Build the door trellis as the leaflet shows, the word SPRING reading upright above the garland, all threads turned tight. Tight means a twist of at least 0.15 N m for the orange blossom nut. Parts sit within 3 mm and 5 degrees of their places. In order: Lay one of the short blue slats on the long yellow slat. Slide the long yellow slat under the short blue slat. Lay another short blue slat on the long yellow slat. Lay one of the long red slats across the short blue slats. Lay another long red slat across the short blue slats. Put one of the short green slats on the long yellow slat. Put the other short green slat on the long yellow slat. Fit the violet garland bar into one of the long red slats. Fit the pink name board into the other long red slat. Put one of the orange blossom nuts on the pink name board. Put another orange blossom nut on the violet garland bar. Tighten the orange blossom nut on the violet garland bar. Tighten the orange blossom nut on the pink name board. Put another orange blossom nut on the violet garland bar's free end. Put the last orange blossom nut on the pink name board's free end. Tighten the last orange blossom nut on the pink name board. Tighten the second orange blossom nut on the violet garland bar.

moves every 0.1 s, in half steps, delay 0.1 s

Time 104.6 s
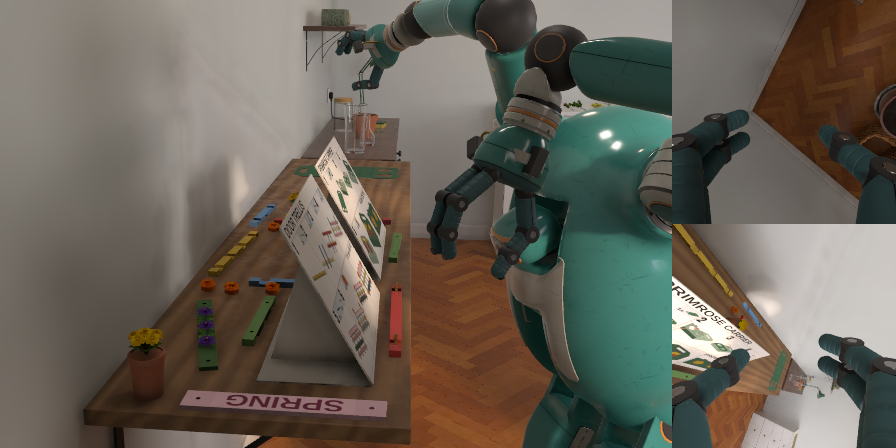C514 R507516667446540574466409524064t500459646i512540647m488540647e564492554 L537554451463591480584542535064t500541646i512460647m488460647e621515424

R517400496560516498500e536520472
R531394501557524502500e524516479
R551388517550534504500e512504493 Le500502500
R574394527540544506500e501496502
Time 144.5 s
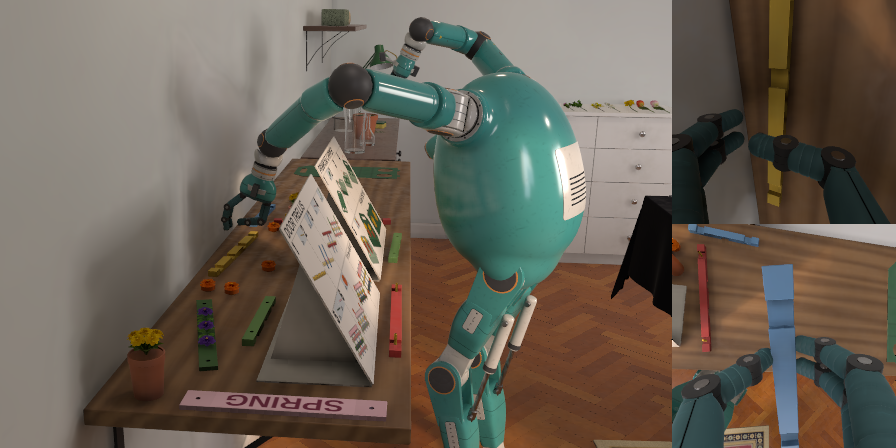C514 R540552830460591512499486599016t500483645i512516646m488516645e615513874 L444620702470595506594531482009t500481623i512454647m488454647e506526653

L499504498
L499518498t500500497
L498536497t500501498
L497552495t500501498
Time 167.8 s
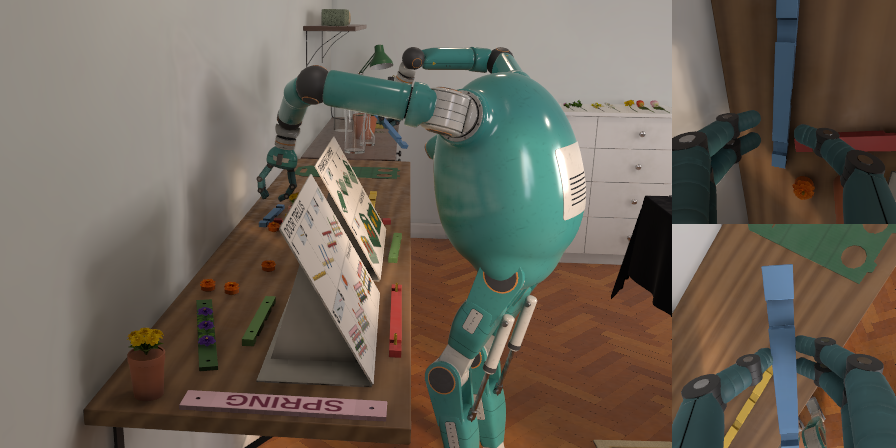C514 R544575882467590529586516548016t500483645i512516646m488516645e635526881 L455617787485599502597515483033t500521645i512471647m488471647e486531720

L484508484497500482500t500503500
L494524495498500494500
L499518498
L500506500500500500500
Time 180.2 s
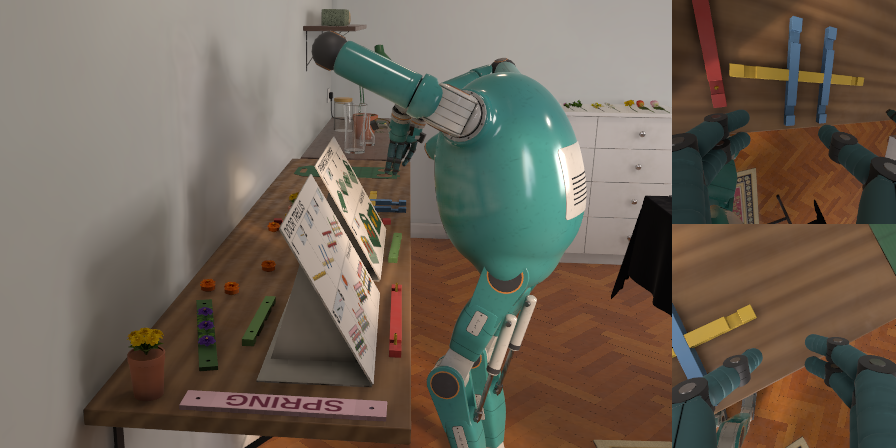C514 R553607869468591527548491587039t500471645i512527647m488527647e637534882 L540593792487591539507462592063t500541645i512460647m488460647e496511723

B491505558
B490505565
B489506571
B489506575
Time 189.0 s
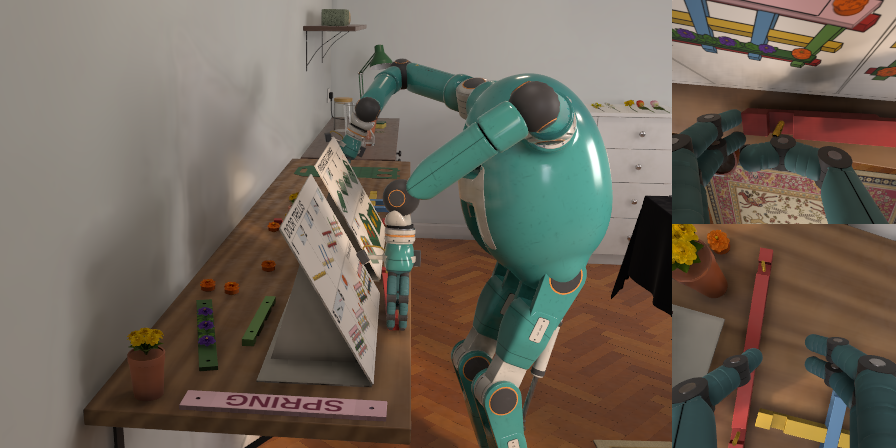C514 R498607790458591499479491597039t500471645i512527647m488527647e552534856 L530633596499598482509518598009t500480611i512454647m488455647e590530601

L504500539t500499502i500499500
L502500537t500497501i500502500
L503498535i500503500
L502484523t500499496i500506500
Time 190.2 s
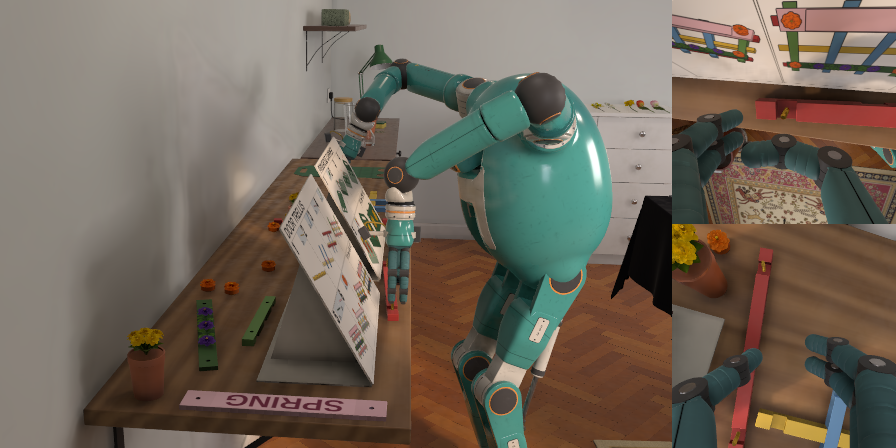C514 R498607790458591499479491597039t500471645i512527647m488527647e552534856 L531624607499598482509518598008t500479613i512455647m488454647e593526601

L501490506502492502500t500546532
L502480514504482503500
L502478525503466505500t500530516e499486504
L503484533505454507500t500515504
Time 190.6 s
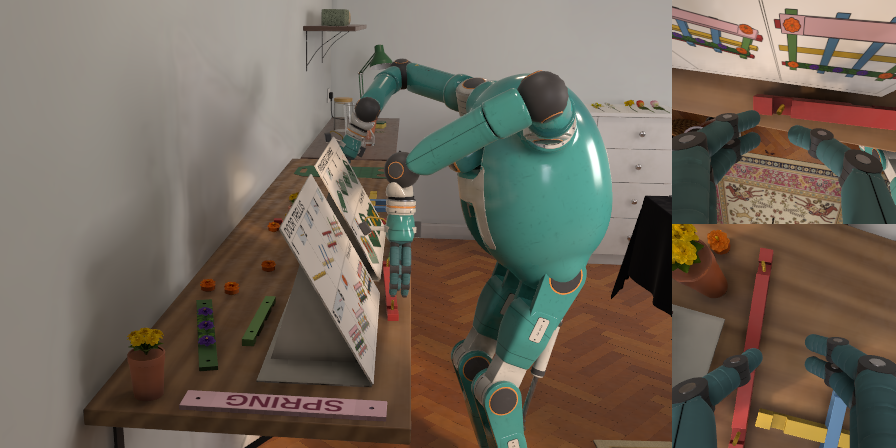C514 R498607790458591499479491597039t500471645i512527647m488527647e552534856 L531621609499599484499516599030t500518643i512471647m488471647e594525601

L504486541507446507500
L504484541507444507500
L503486543507442505500t500503500
L505486543509440506500
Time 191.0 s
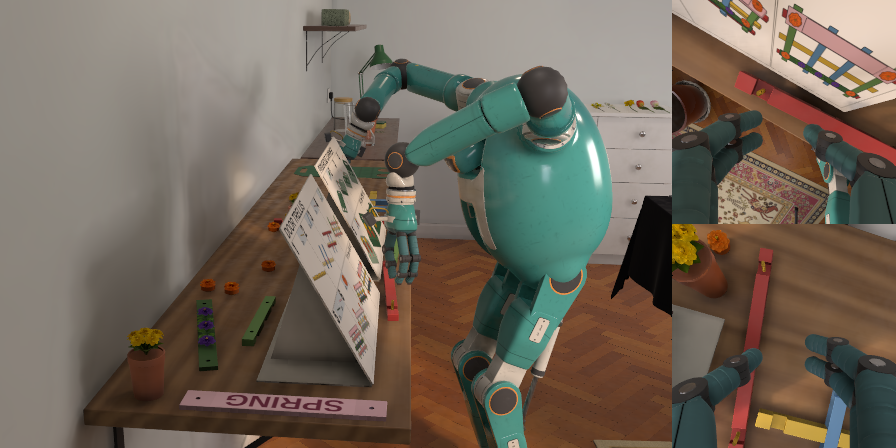C514 R498607790458591499479491597039t500471645i512527647m488527647e552534856 L532618618499599488459511590038t500527645i512472647m488472647e593523601

L505486543509442506500t500501500e497492504
L505486543507442505500e493488507
L503486543508442503500
L503486543508440501500
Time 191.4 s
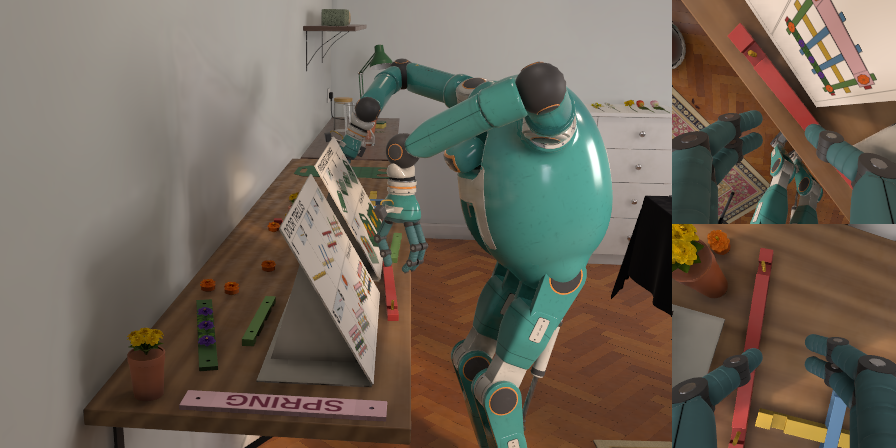C514 R498607790458591499479491597039t500471645i512527647m488527647e552534856 L533615628499600493423504564039t500528646i512472647m488472647e593522602

L504486541508440501500
L504488541508442501500
L504500537506448501500
L503514531504458501500
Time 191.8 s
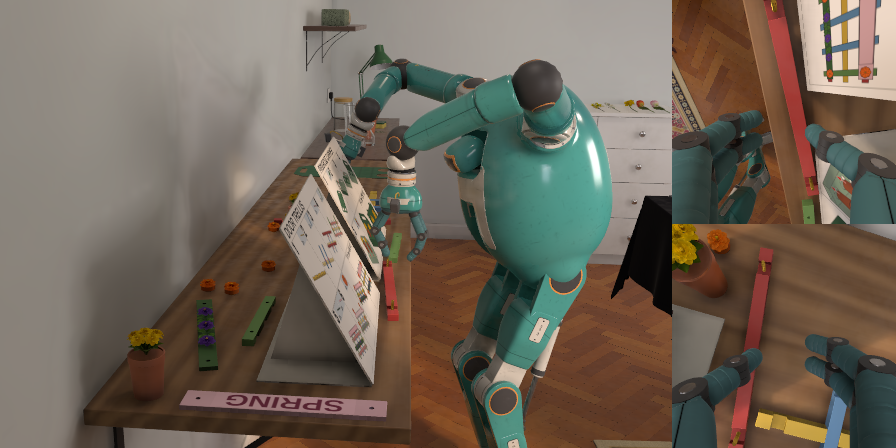C514 R498607790458591499479491597039t500471645i512527647m488527647e552534856 L534612637500600498403500525039t500528646i512472647m488472647e591521603

L501528518504474501500
L501532508502488500500e483508505
L502522500e489502504
hold
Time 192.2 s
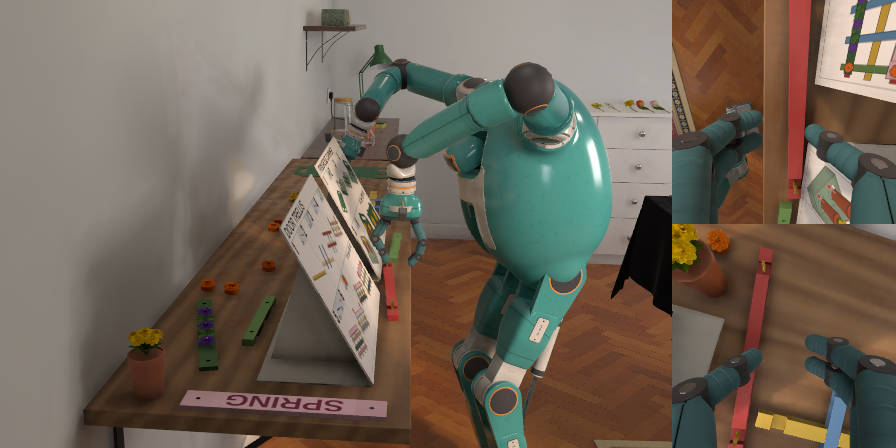C514 R498607790458591499479491597039t500471645i512527647m488527647e552534856 L534618641500600500400500509039t500528646i512472647m488472647e588522604

L500500500
hold
L498504500
L490516498500498500500
L482532497500494500500
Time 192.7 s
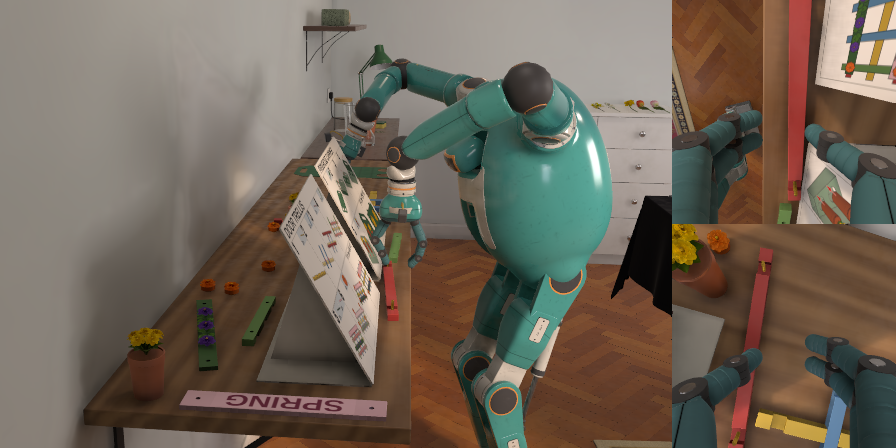C514 R498607790458591499479491597039t500471645i512527647m488527647e552534856 L534618641500600500400500509039t500528646i512472647m488472647e587522604

L480546497500494498500
L483556495500494498500
L488550498
L496536499500498502500
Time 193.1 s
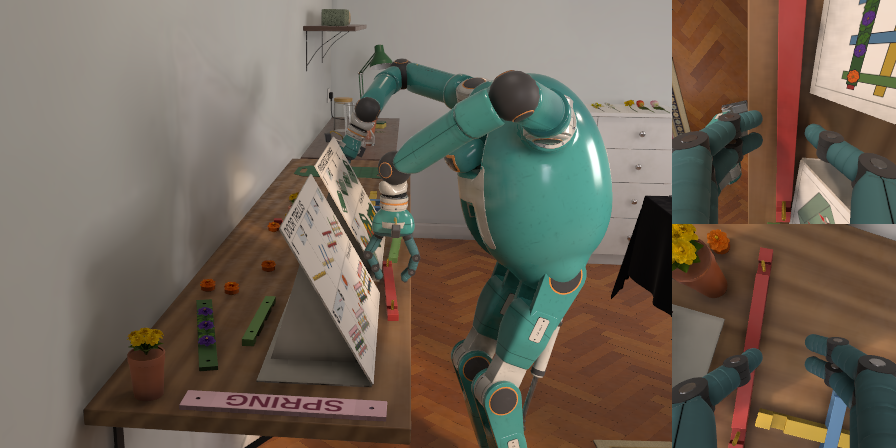C514 R498607790458591499479491597039t500471645i512527647m488527647e552534856 L530628640501600500400501505039t500528646i512472647m488472647e581527606

L500518500
L500506500
hold
hold
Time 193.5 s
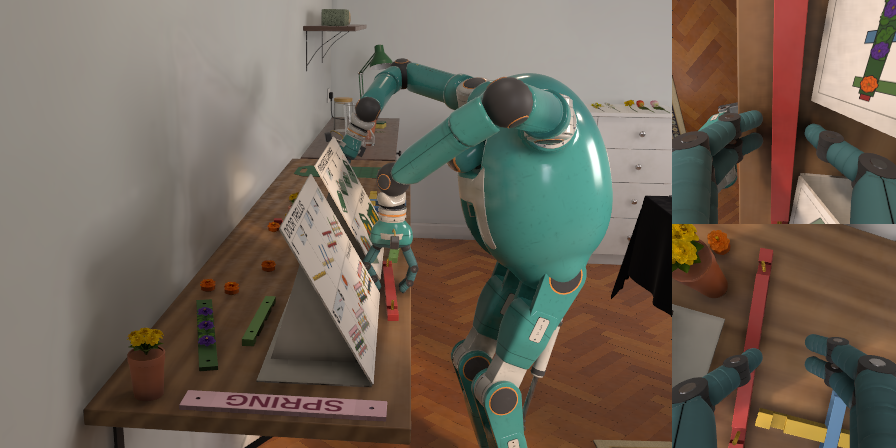C514 R498607790458591499479491597039t500471645i512527647m488527647e552534856 L530632640500600500400500504039t500528646i512473646m488473646e579529606

R498502489498504489500 Lt500496500i500504500m500504500
R497502479495510479500 L500502500t500488500i500512500m500512500
R495504467493516467500 Lt500488500
R495508457493518456500 Lt500498500i500501500m500501500
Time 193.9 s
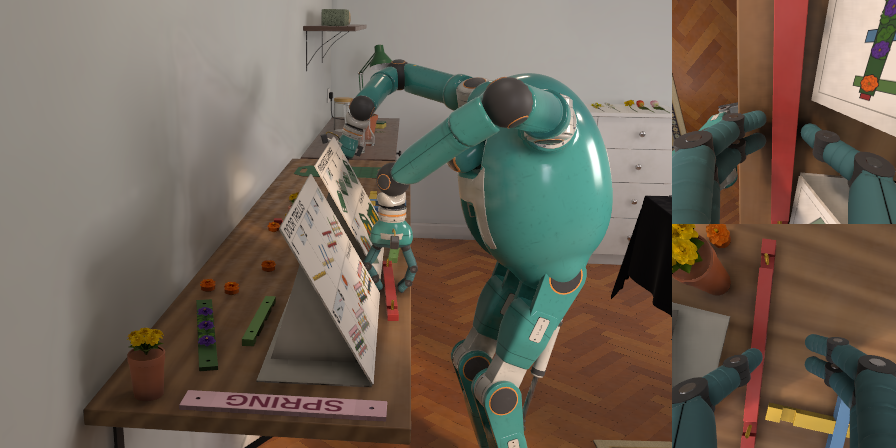C514 R498608788468595499483496598039t500471645i512527647m488527647e550535854 L530632640500600500400500504027t500522646i512478647m488478647e579529606

R497518453493518454500 Lt500488496i500508498m500509498
R498530459494518461500 Lt500480491i500515494m500515494
R498536475498512475500 Lt500474487i500521492m500520492
R499536492 Lt500477488m500520492
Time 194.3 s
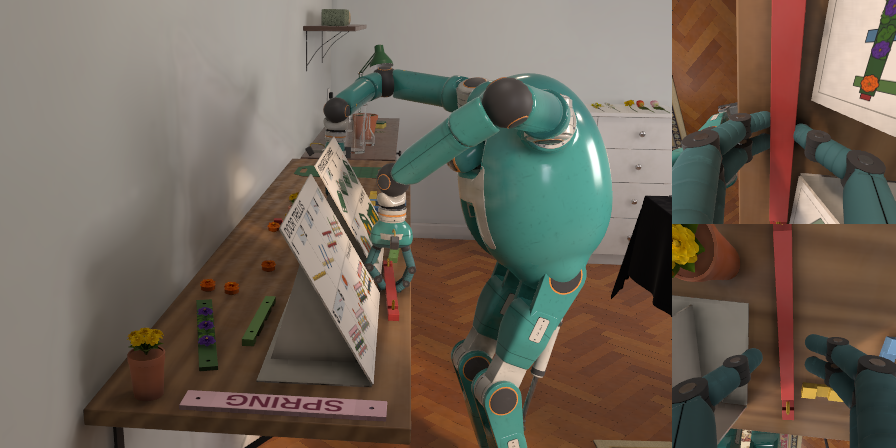C514 R498613778498600496496504600039t500471645i512527647m488527647e538539843 L530632640500600500400500504017t500516644i512482646m488482646e579529606

R500524500 Lt500478489
R500508502500500500500 L498498500t500479490m500519493
L498482500i500519493
L500460500500500502500e517476497
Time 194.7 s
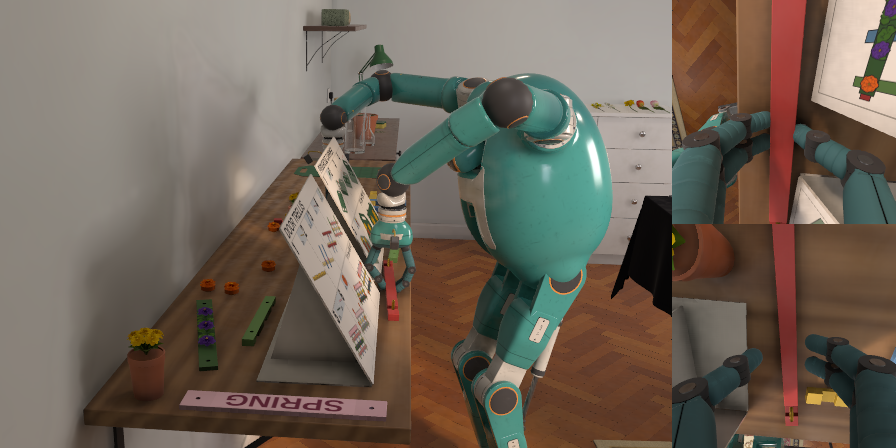C514 R498617778500600496497504600039t500471645i512527647m488527647e536542841 L530632640500600500400500504016t500516644i512483646m488483646e579529606

R500500500 L504434501496500515500e540460490
L506418501489500529500e562460482
L506424501485500540500t500480491i500518493m500518493
L506438503485500546500
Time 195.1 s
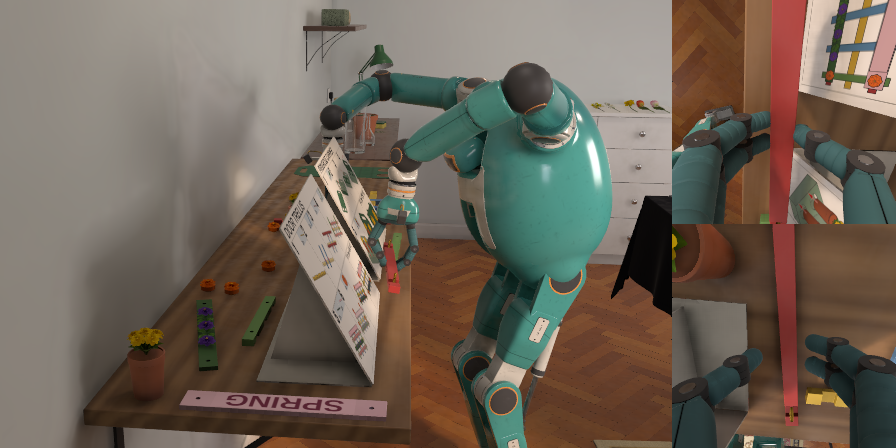C514 R498617778500600496497504600039t500471645i512527647m488527647e536542841 L530617640485599494401485504016t500516644i512483646m488483646e587522604

L504454503488500539500m500517493
R500500500 L502470502492500525500t500481491i500517493
L500486502496500512500
hold
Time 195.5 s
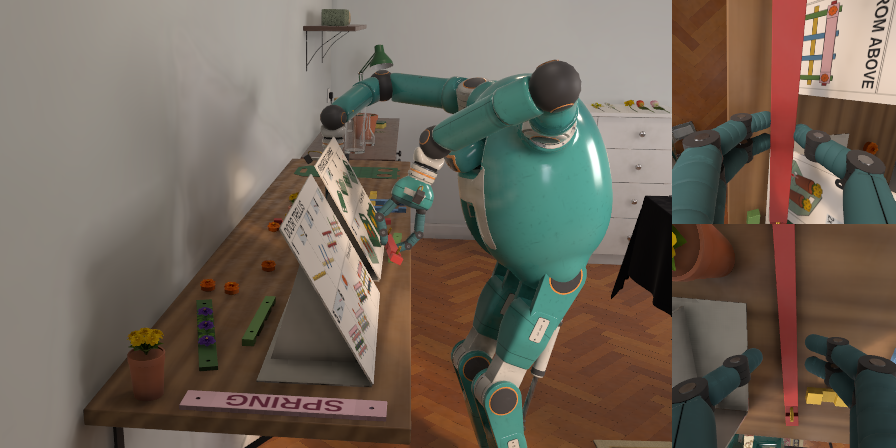C514 R498617778500600496497504600039t500471645i512527647m488527647e536542841 L530608640461591487408461506016t500516644i512483646m488483646e599521600

L500500498500500500500
hold
R500502500 L500500500
R502516502
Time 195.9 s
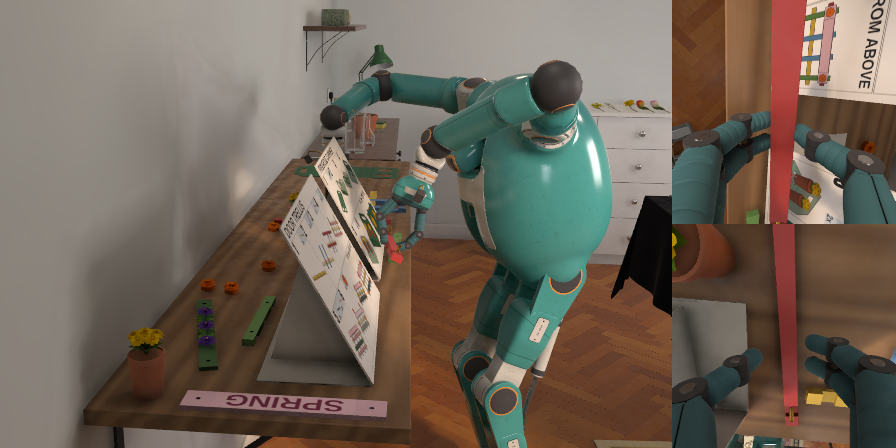C514 R498617778500600496497504600039t500471645i512527647m488527647e536542841 L530608640460591487408461506016t500516644i512483646m488483646e600521600

R501534504
R501548504498500500500
R501556504
R502550502
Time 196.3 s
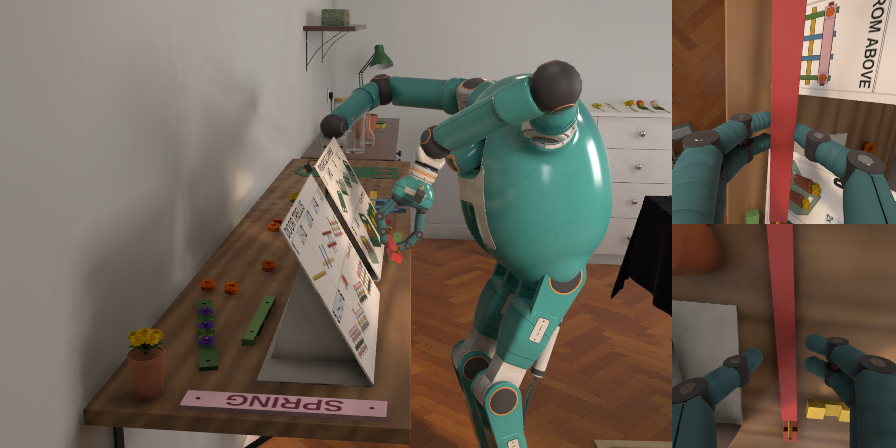C514 R498625779500600495497505600039t500471645i512527647m488527647e536545841 L530608640461591487408461506016t500516644i512483646m488483646e599521600

R502536500e495510495
R500518500e497502495
hold
hold
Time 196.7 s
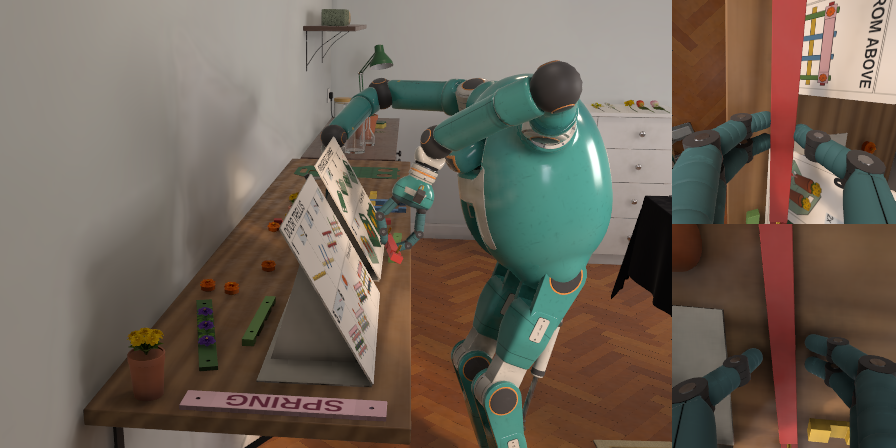C514 R499631779500600496497504600039t500471645i512527647m488527647e536548841 L530608640460591487408461506016t500516644i512483646m488483646e599521600

hold
Rt500503501i500495500m500496500
R500500500t500511501i500488500m500488500
Rt500511500i500488500m500488500
Rt500503499i500497499m500497499
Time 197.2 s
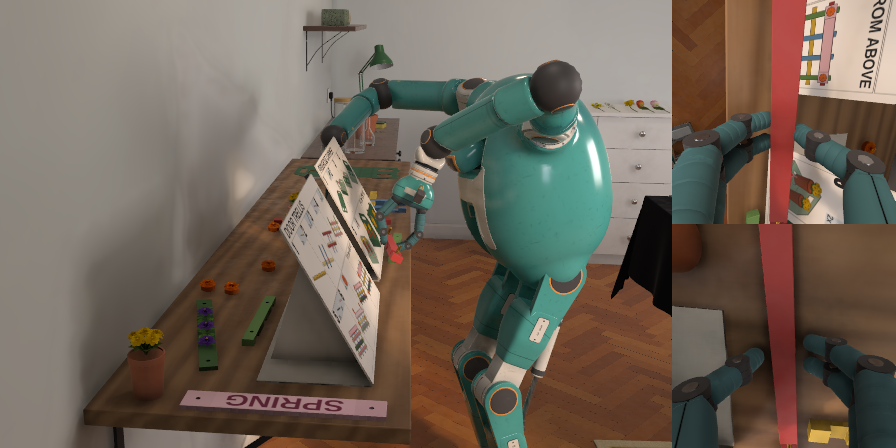C514 R498631779500600496497504600032t500474646i512524647m488523647e536548840 L530608640461591487408461506016t500516644i512483646m488483646e599521600

Rt500512496i500490497m500491497
Rt500519492i500486494m500486494
Rt500525488i500480492m500480492 L500500500
Rt500524488
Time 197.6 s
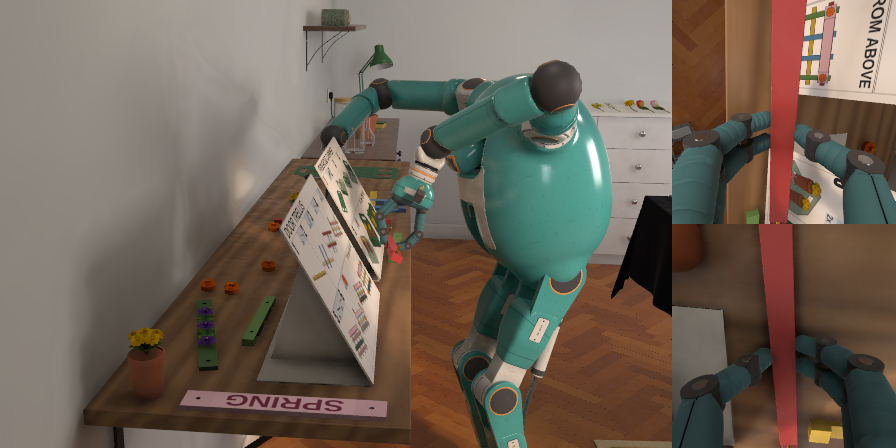C514 R498631779500600495497505600017t500482645i512517646m488517646e536548840 L530608640461591487408461506016t500516644i512483646m488483646e599521600

Rt500522489
R500496500t500522490
R500480500t500521490i500482493m500482493
R501460504500504502500
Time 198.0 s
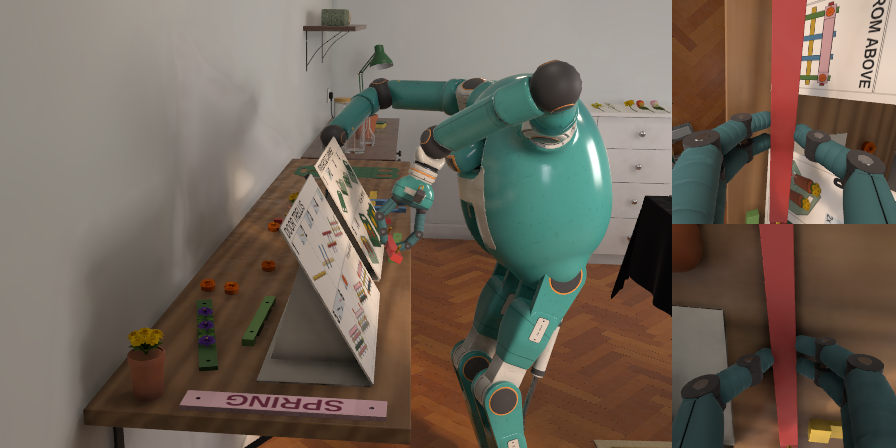C514 R499631779500600495497505600016t500483644i512516646m488516646e536548841 L530608640461591487408461506016t500516644i512483646m488483646e599521600

R505446517501518508500
R509444532502532514500
R513456547501544520500
R515468555498554524500
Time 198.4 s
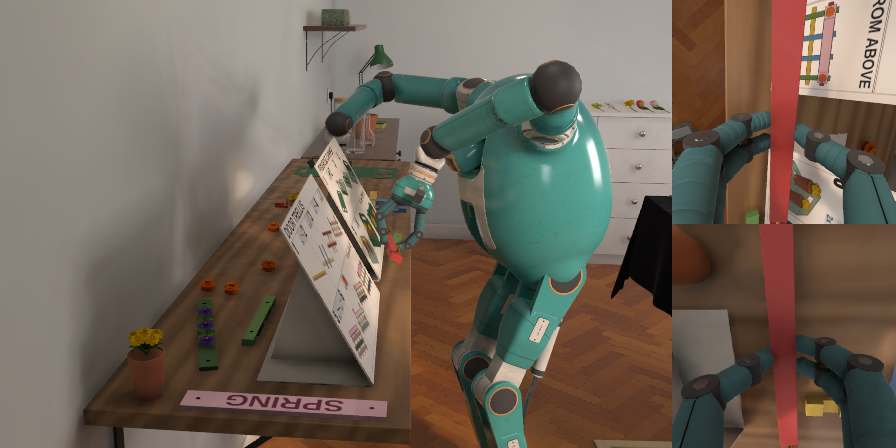C514 R499621783494600496510504599016t500483644i512516646m488516646e540542846 L530608640461591487408461506016t500516644i512483646m488483646e599521600

R517476559496558524500
R517480559492558523500
R517484561489558518500
R516488563488560512500
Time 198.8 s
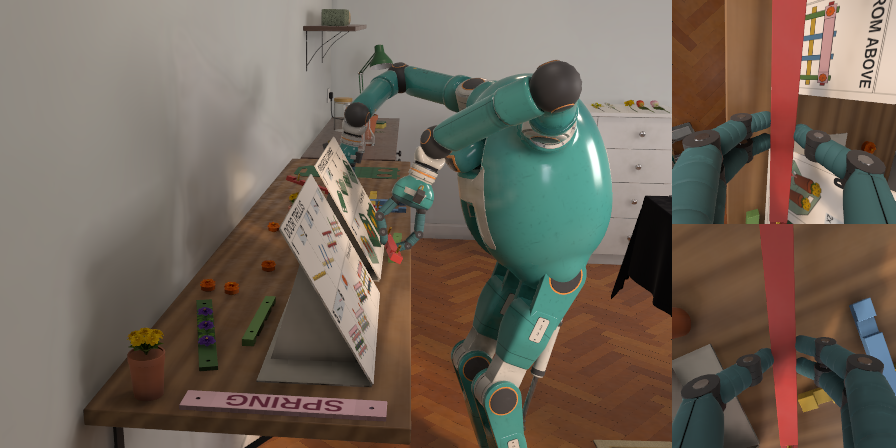C514 R502615795475597500548512587016t500483644i512516646m488516646e553536856 L530608640461591487408461506016t500516644i512483646m488483646e599521600

R514492563485560506500
R514498565484560497500
R514506565483560489500t500520491
R512510563484560485500 Lt500482492
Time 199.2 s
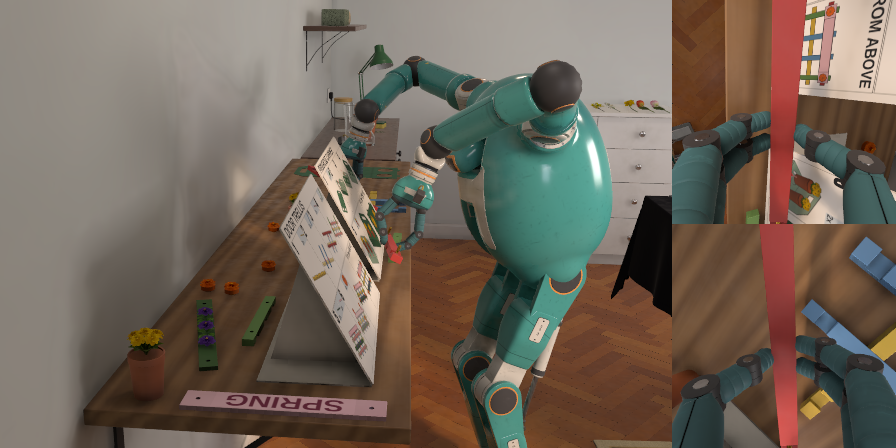C514 R506613809471596503580523555016t500483644i512516646m488516646e565532863 L530608640461591487408461506016t500516644i512483646m488483646e599521600

R510512562485558479500
R511516560487556478500
R510524554491550478500
R509532546495542481500
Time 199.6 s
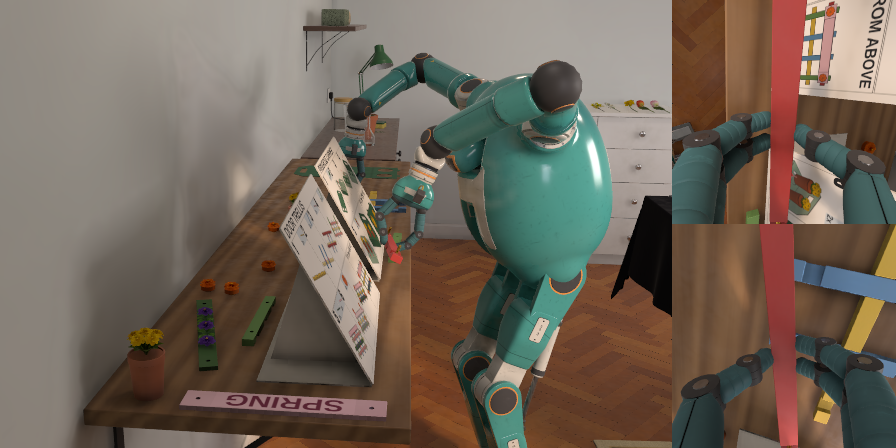C514 R509616823486599502598514512016t500483644i512516646m488516646e571530865 L530608640461591487408461506016t500516644i512483646m488483646e599521600

R506540527498526488500
R502540511499510496500e486508498
R502524502500502500500
hold
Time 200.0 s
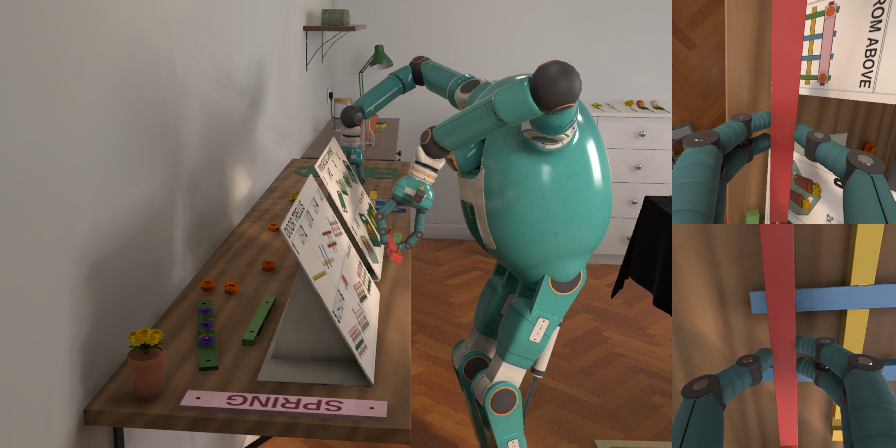C514 R510624830496600500599504490016t500483644i512516646m488516646e569532865 L530608640461591487408461506016t500516644i512483646m488483646e599521600

hold
hold
R500500500
R500504498500500498500
R501508496499500496500
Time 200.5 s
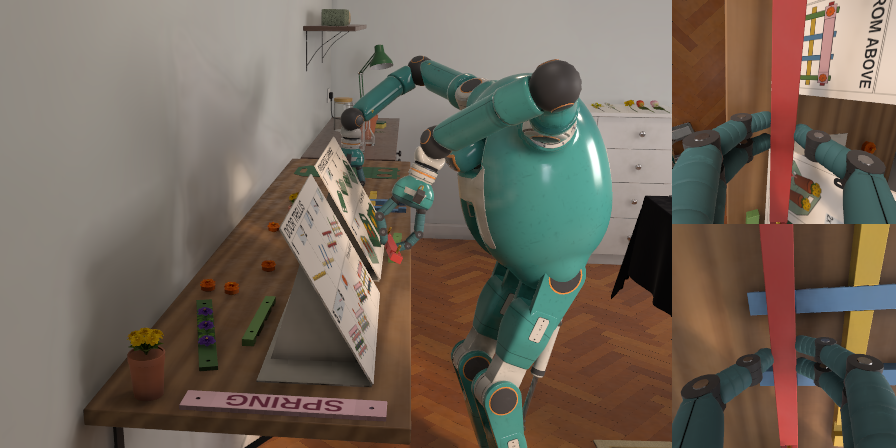C514 R510624830495600501599505490016t500483644i512516646m488516646e568532865 L530608640461591487408461506016t500516644i512483646m488483646e599520600

R501510496499500496500
R500510500
R500510500
R500510500
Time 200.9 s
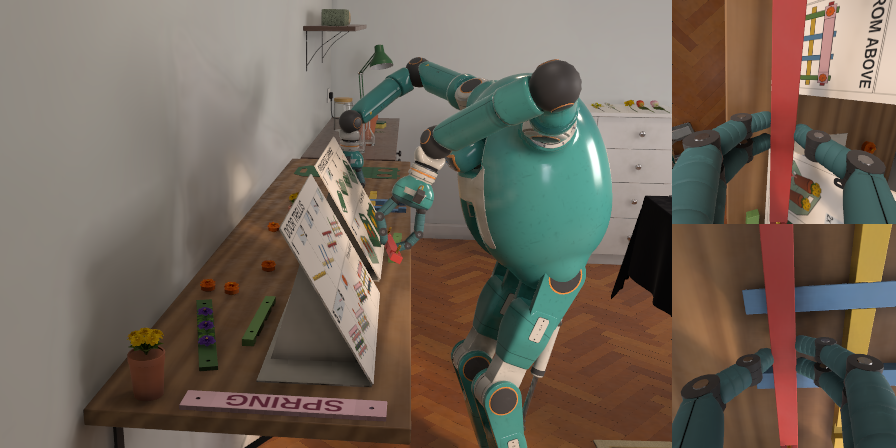C514 R510627829498600500599502490016t500483644i512516646m488516646e567533864 L530608640461591487408461506016t500516644i512483646m488483646e599520600

R500510500
R500508500
R500508500
R500510500
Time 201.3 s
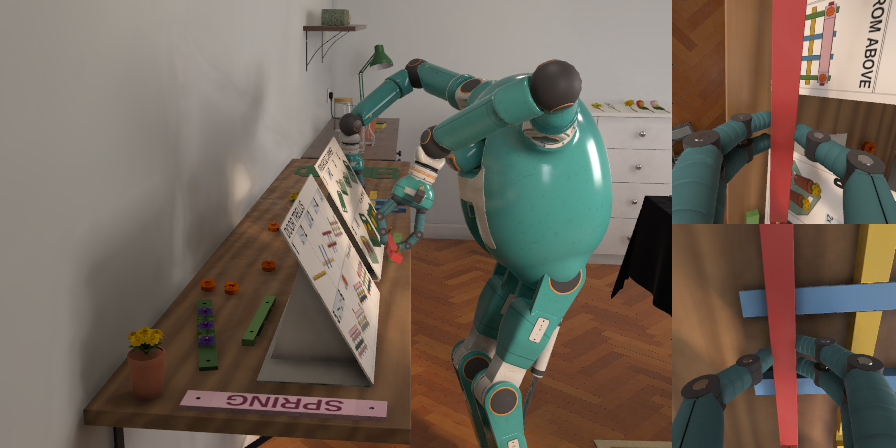C514 R510629829498600500599502490016t500483644i512516646m488516646e566534864 L530608640461591487408461506016t500516644i512483646m488483646e599520600

R500510500
R500510500
R500510500
hold
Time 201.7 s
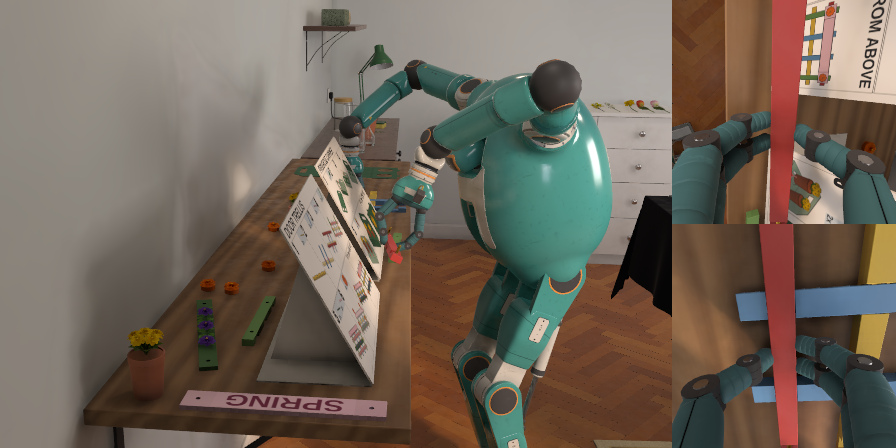C514 R510631829498600500599502490016t500483644i512516646m488516646e566535864 L530608640461591487408461506016t500516644i512483646m488483646e599520600

hold
R500502500t500510496i500491497m500491497
Rt500501500i500499500m500499500
R500500500t500499500i500501500m500501500
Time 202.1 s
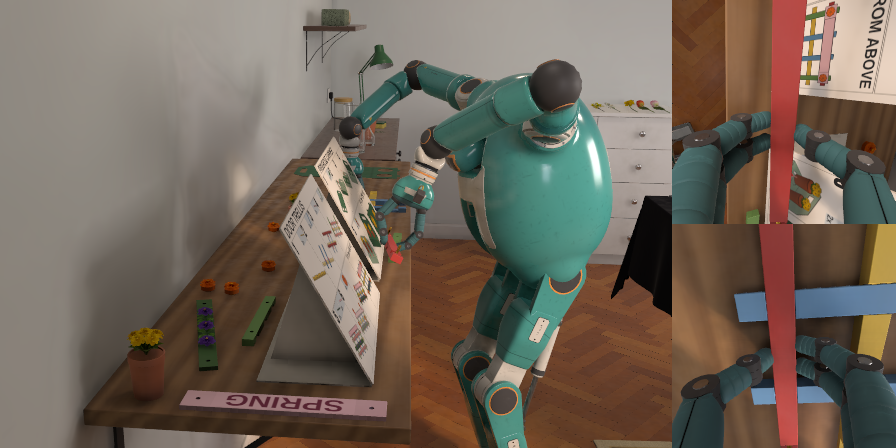C514 R510631829498600500599502490016t500483644i512516646m488516646e565535864 L530608640461591487408461506016t500516644i512483646m488483646e599520600

Rt500498500i500503500m500503500
Rt500497500i500504500m500504500
R500498500t500492500i500509500m500509500
R500480500
R496458497500502502500t500494500
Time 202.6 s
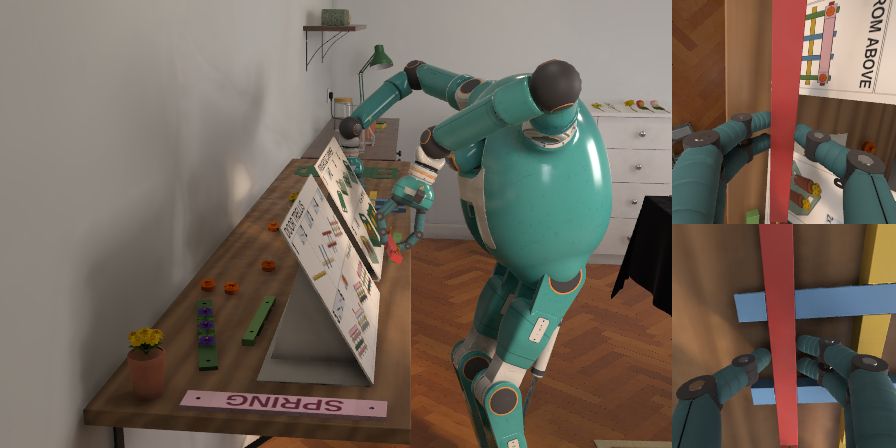C514 R510631829498600500599502490026t500478645i512521646m488521646e565535864 L530608640461591487408461506016t500516644i512483646m488483646e599520600

R485440492501510506500
R468430485500520512500
R448426473501532520500
R435428465500540526500
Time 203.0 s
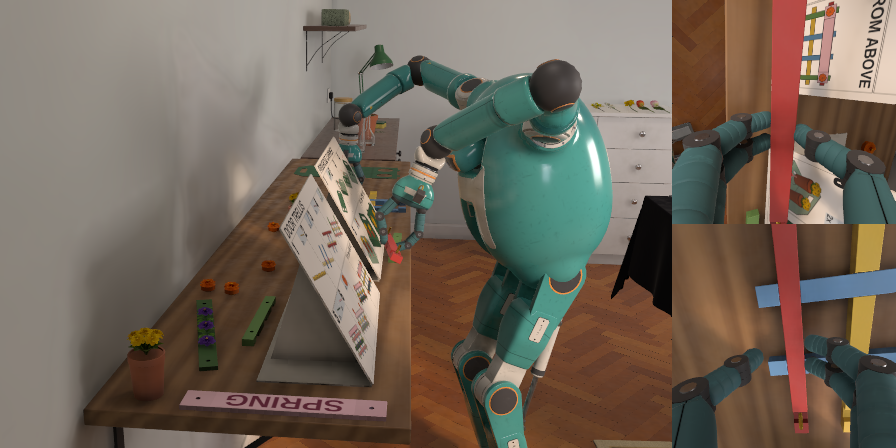C514 R507619827493600501598507482038t500472645i512527646m488527646e568531864 L530608640461591487408461506016t500516644i512483646m488483646e599520600

R429430462495542530500
R429432462493542531500
R431434465493540531500
R435438465491538529500e474494486
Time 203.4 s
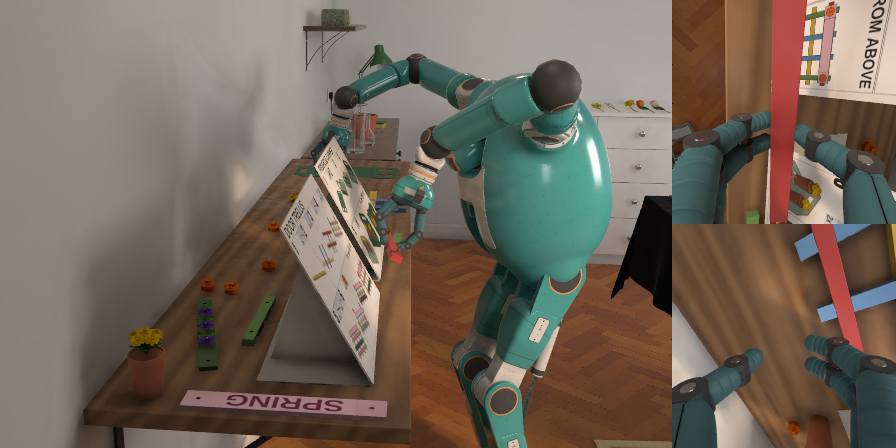C514 R492604820472596504584526453038t500472645i512527646m488527646e564530862 L530608640461591487408461506016t500516644i512483646m488483646e599520600

R451454474491530521500
R466468482494520515500
R483482493
hold
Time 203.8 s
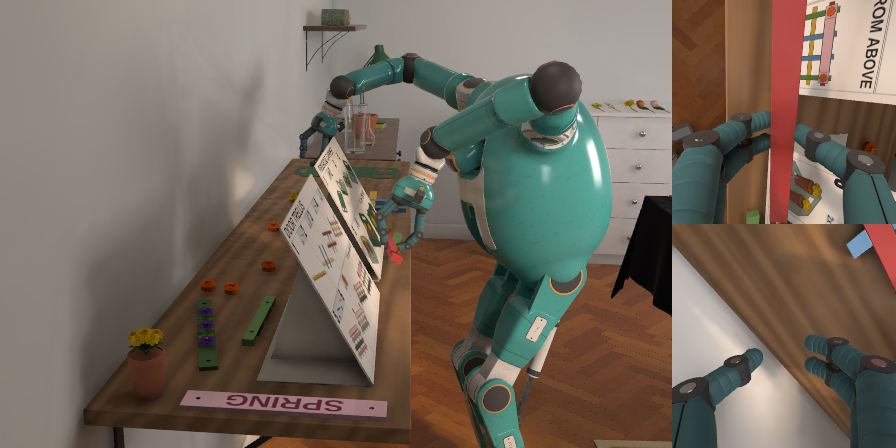C514 R480593814458590506566536434038t500472645i512527646m488527646e559530859 L530608640461591487408461506016t500516644i512483646m488483646e599521600

R500502500500500500500
hold
B500500501
B503504509
B508511523
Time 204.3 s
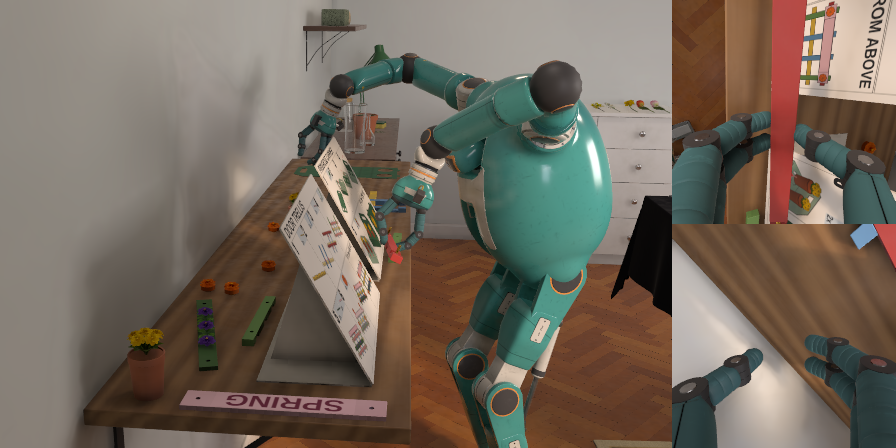C514 R479592814457590507565536434038t500472645i512527646m488527646e559530859 L530608640461591487408461506016t500516644i512483646m488483646e600521600

R499500496500500500500 B512519539
B516526552
B518531562
B519533567
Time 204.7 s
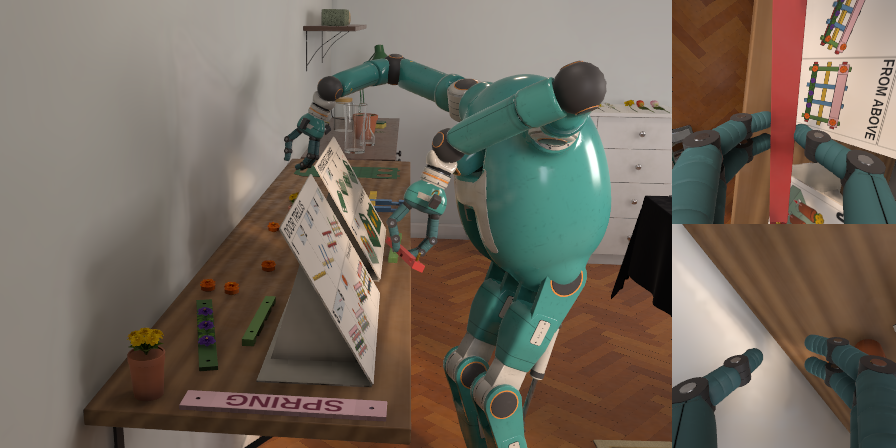C514 R468592790456590502572536441038t500472645i512527646m488527646e542530844 L537608623462591482408461496016t500516644i512483646m488483646e611521591

B519532565
B518530561
B515525551
B511518538
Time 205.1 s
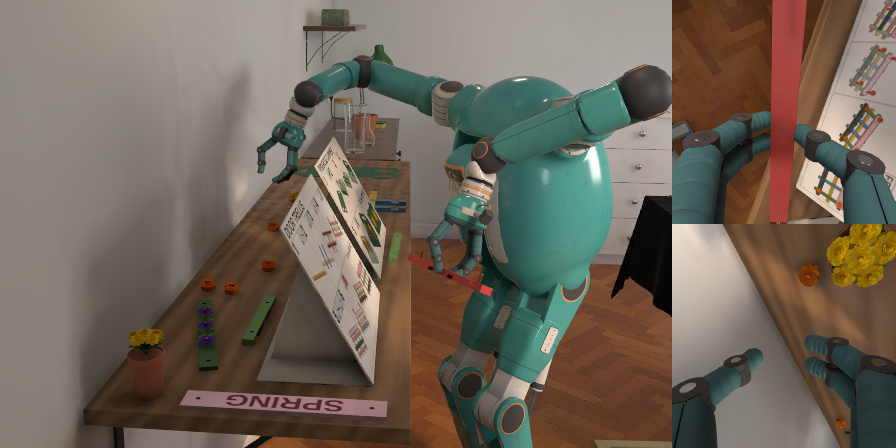C514 R455592743457590493582536456038t500472645i512527646m488527646e517530811 L556608593466591475410461478016t500516644i512483646m488483646e634521576

B506510522
B503504510
B505503512
B512507526
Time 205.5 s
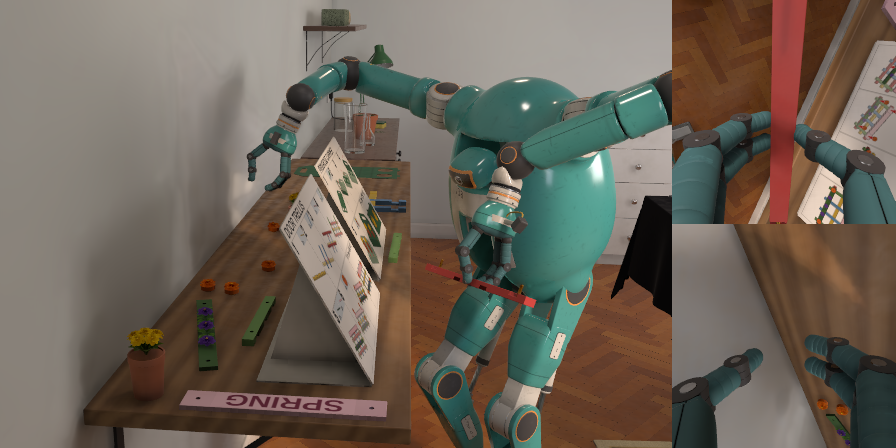C514 R452592724458590490586536463038t500472645i512527646m488527646e509530796 L565608582468591473413461471016t500516644i512483646m488483646e644521572

B520513543
B525519556
B528522565
B529522568
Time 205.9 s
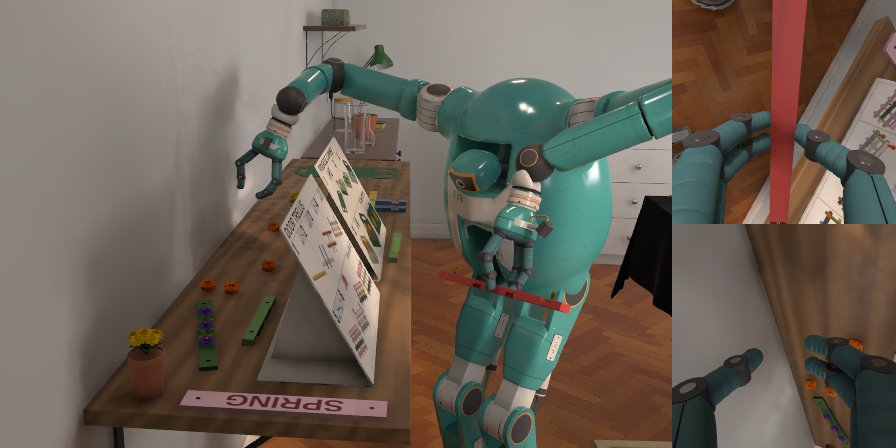C514 R447593697459590485589536474038t500472645i512527646m488527646e495530775 L576608570472591469417461461016t500516644i512483646m488483646e656521568

B529522567
B527520561
B522516552
B516512539
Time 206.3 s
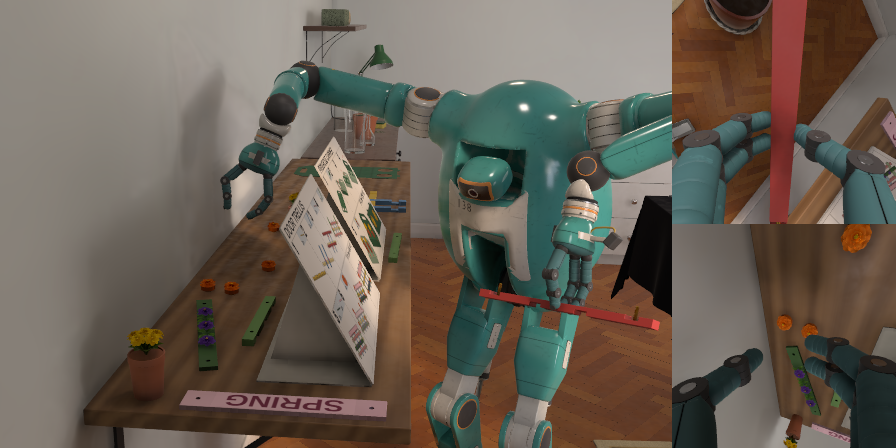C514 R447592648463590477593536492038t500472645i512527646m488527646e478530735 L599608550479591464426461445016t500516644i512483646m488483646e678521565

B510507524
hold
hold
hold
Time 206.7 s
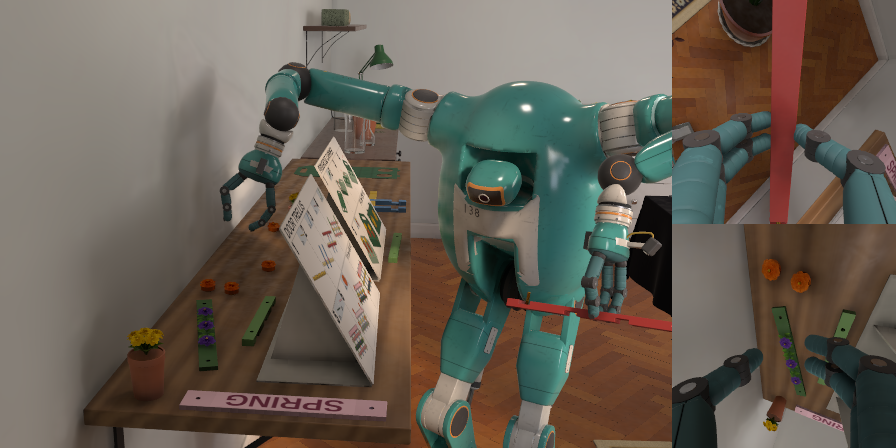C514 R450592629465590474593536500038t500472645i512527646m488527646e473530718 L609608543482591463431461439016t500516644i512483646m488483646e686521565

hold
hold
Lt500483493i500518493
hold
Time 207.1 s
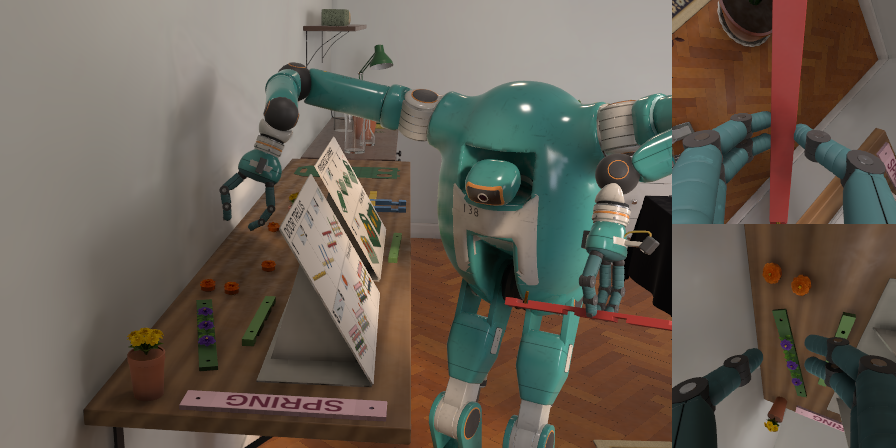C514 R450592631465590474593536499038t500472645i512527646m488527646e474530719 L609608544482591463431461439016t500516644i512483646m488483646e686521565

hold
R507510485503502493500
R517520468508504487500
R526532447514508478500 Li500516494m500515494
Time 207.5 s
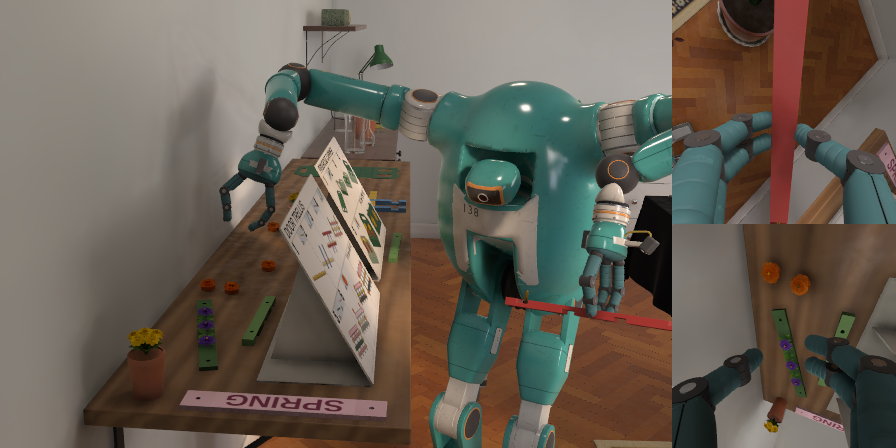C514 R450593629467591475594534499038t500472645i512527646m488527646e473530717 L609608544482591462431461439016t500517645i512484646m488483646e686521565

R533542432519512472500 Lt500483493
R538550423521512468500 Li500515494
R540554422521512468500
R533556437517512476500
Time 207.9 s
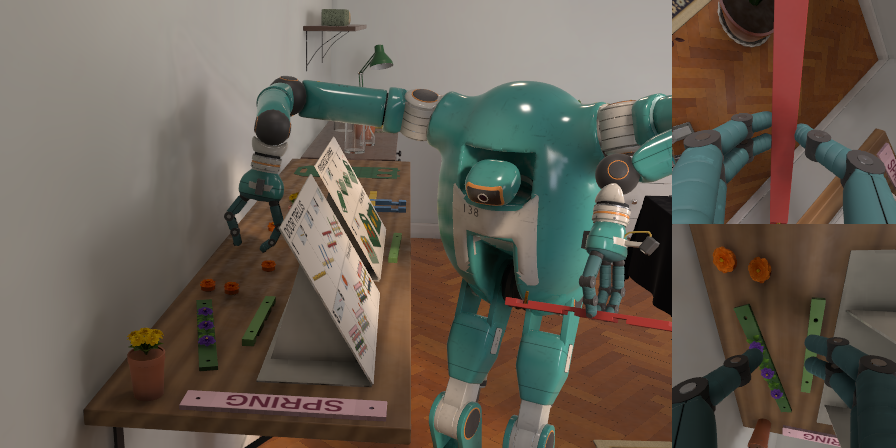C514 R458602616485598489599514495038t500472645i512527646m488527646e470538696 L609608544482591463431461439016t500517645i512483646m488483646e686521565

R525556452514510482500
R511550475507504490500
R505540489
R499522498500500500500
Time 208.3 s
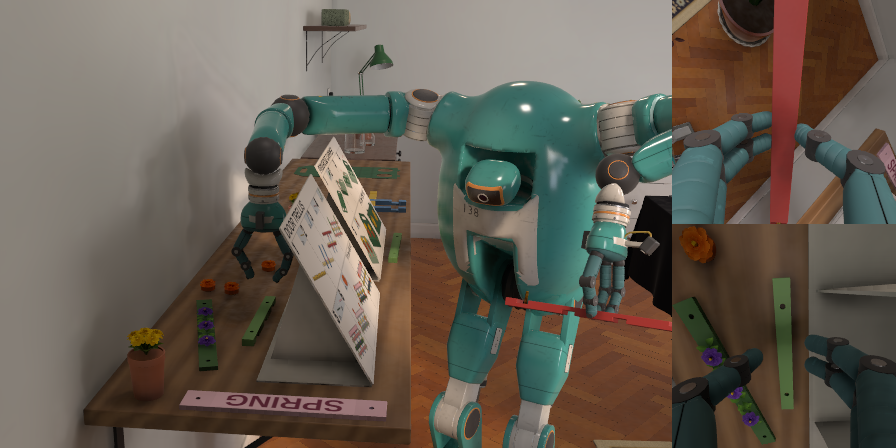C514 R464614605500600500599500490038t500472645i512527646m488527646e473546678 L609608544482591463431461439016t500517645i512483646m488483646e686521565

R500508500
hold
hold
R498516501
